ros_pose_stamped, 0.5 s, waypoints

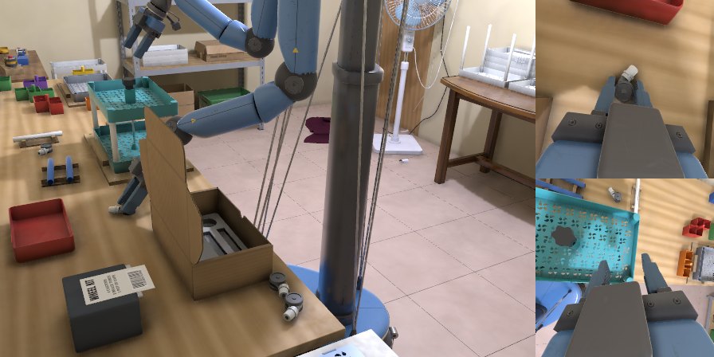R 537 -290 306, 55 9 -83, 62 -71 33, 56. L 474 231 22, 57 28 -77, 44 -90 0, 33. Base. Camera 175 1362 617, -4 -91 -42, -100 4 2
right_pose: {position: {x: 0.5371, y: -0.2901, z: 0.3056}, orientation: {x: 0.881, y: 0.373, z: 0.284, w: 0.070}}
right_gripper: {position: 0.0560}
left_pose: {position: {x: 0.4737, y: 0.2309, z: 0.0219}, orientation: {x: -0.916, y: -0.211, z: -0.331, w: 0.079}}
left_gripper: {position: 0.0329}
base: {forward: 0.0000, left: 0.0000, turn_left: 0.000}

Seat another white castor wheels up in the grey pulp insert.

right_pose: {position: {x: 0.5605, y: -0.2829, z: 0.3006}, orientation: {x: 0.909, y: 0.259, z: 0.319, w: -0.065}}
left_pose: {position: {x: 0.4756, y: 0.2296, z: 0.0532}, orientation: {x: -0.916, y: -0.211, z: -0.331, w: 0.079}}
left_gripper: {position: 0.0229}
base: {forward: -0.0002, left: 0.0000, turn_left: 0.000}
